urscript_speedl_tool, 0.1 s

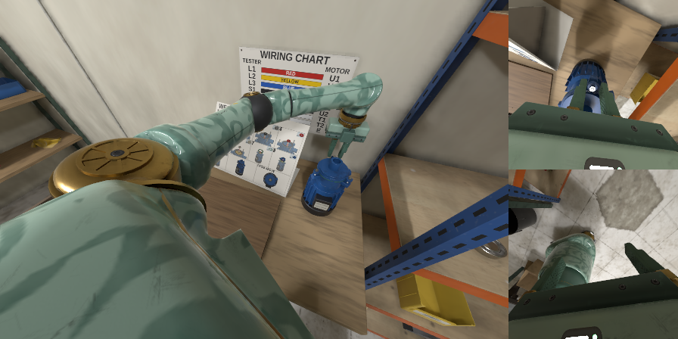R 329 611 -202, 0 100 -1, 47 -1 -88, 110. L 281 385 449, 0 100 -1, 96 0 -26, 24. Base. Head 55 46. Camera 598, 0 72 69, 100 0 0

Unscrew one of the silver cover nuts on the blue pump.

speedl(in_tool([0.000, 0.000, 0.000, 0.00, 0.00, 0.00]), a=5) # right
rq_move(0) # right
speedl(in_tool([0.000, 0.004, 0.002, -0.03, 0.02, 1.68]), a=5) # left
rq_move(199) # left
set_base([0.000, 0.000, 0.00])
set_head([0.00, 0.00])
